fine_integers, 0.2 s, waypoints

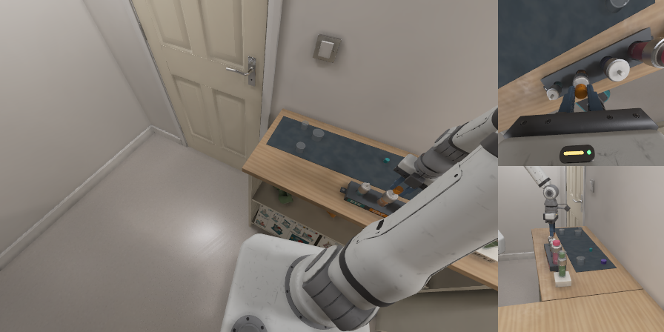R 397 -243 990, 0 0 -100, -59 -81 0, 22. Base. Camera -6 166 1569, 55 12 -83, 22 -98 0
39661,-24316,99016,-29851,9750,-69,2229,0,0,0

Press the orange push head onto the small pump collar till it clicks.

39575,-24339,98353,-29856,9749,-97,1219,2,-1,-5
